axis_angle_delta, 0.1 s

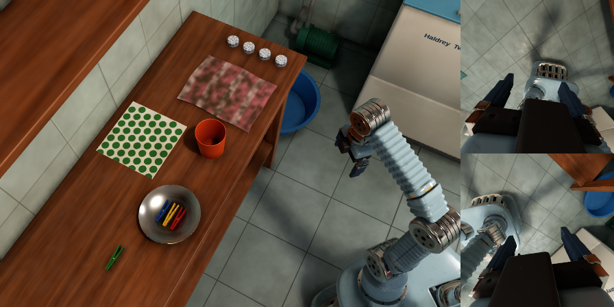R 151 -474 40, 0 0 -100, 0 -100 0, 94. L 424 203 41, 0 0 -100, 0 -100 0, 94. Camera 633 -55 1144, -13 -43 -89, -96 29 0

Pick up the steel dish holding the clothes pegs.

right position: 0.0 0.0 0.0
left position: 0.0 0.0 0.0
